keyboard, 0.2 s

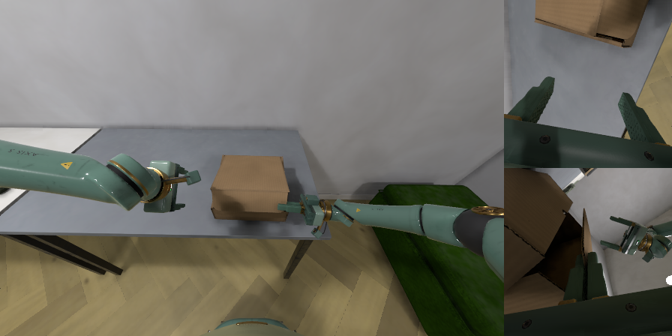R 97 482 304, -99 -8 7, -3 -40 -91, 2. L -199 378 295, 3 82 58, -4 58 -82, 83. Base. Head 0 45. Camera 619, 0 71 71, 100 0 0

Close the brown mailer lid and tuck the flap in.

R> f1 w4 i1
